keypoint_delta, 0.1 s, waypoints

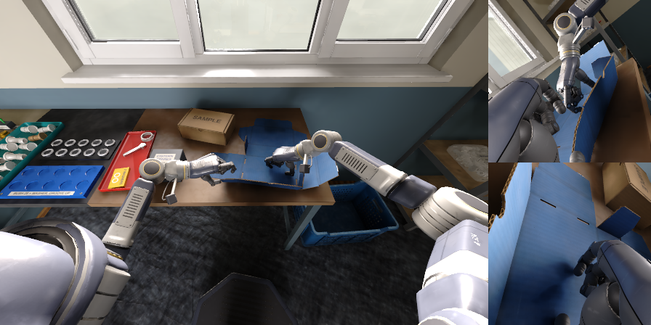R 140 573 435, -1 100 1, -88 -2 47, 33, tips 16 14 109, 15 80 110, 6 44 74, -10 40 67, -21 39 60. L -60 514 364, 59 79 18, -76 61 -22, 33, tips 16 -14 110, 15 -80 110, 6 -44 74, -10 -40 66, -21 -39 60. Base. Head 10 50. Camera 575, 0 77 64, 100 0 0

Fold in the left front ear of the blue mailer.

R499518502507498493499501498t504503502i497509503m500500500r500500499l500500500 L522506506491505496500502498t499501500i500500500m500500500r500500500l500500500 B500500499 E500500
